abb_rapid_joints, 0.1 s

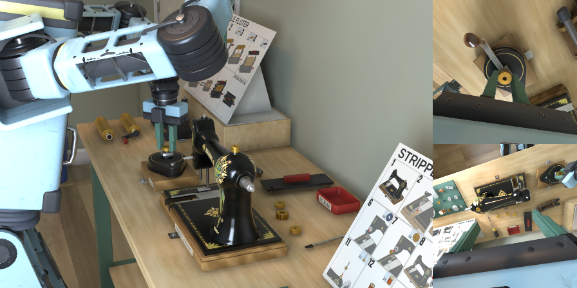R joints 114 42 -68 108 -70 115 -107, 382 -199 410, 0 0 -100, 0 100 0, 110. L joints 96 32 -105 119 -103 77 134, 348 108 89, 0 1 -100, 71 -70 0, 27. Torso joints 504. Base. Camera 0 -1461 696, 28 89 -35, 95 -30 0
T_ROB_R: MoveAbsJ [114.1,41.7,-68.1,107.9,-69.7,115.0,-107.4], vmax, fine, tool0;
T_ROB_R: g_MoveTo 110.0;
T_ROB_L: MoveAbsJ [95.7,32.1,-104.5,118.9,-102.7,77.4,134.1], vmax, fine, tool0;
T_ROB_L: g_MoveTo 26.9;
Set_torso [503.9];
Set_base [0.0,0.0,0.0];

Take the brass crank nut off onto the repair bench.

T_ROB_R: MoveAbsJ [114.3,41.7,-68.0,107.9,-69.5,115.1,-107.3], vmax, fine, tool0;
T_ROB_L: MoveAbsJ [94.7,32.4,-102.9,119.0,-103.0,78.8,157.3], vmax, fine, tool0;
T_ROB_L: g_MoveTo 0.0;
Set_torso [502.9];
Set_base [-0.1,-0.1,0.0];
